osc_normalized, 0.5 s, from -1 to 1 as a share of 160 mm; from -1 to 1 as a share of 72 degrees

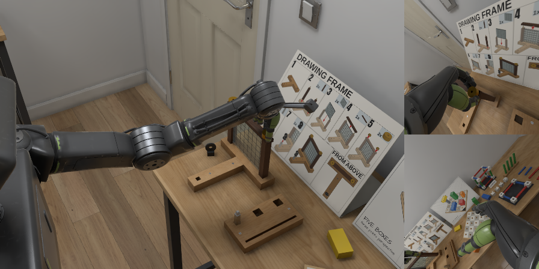R 470 -269 348, 46 81 -37, 78 -57 -27, 96, tips 15 -12 123, 21 106 124, 4 106 125, -13 107 122, -28 104 102. L 669 294 198, 0 -1 -100, -46 -89 1, 23, tips 16 -28 124, 23 -65 125, 6 -67 125, -10 -40 65, -21 -39 59. Base. Camera 199 -535 1052, 24 70 -68, 94 -33 -1

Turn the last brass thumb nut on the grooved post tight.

[-0.004, 0.004, 0.002, 0.000, 0.000, 0.000, -1.00, 0.000, 0.000, 0.000, 0.000, 0.000, 0.000, 0.000, 0.000, 0.000, 0.000, 0.000, 0.000, 0.000, 0.000, 0.000, -0.001, 0.009, 0.003, 0.003, 0.005, -0.800, 0.86, 0.001, -0.036, -0.009, -0.003, 0.025, -0.004, -0.006, 0.025, -0.009, 0.001, 0.001, -0.025, 0.004, 0.000, -0.020, 0.000, 0.000, 0.000]
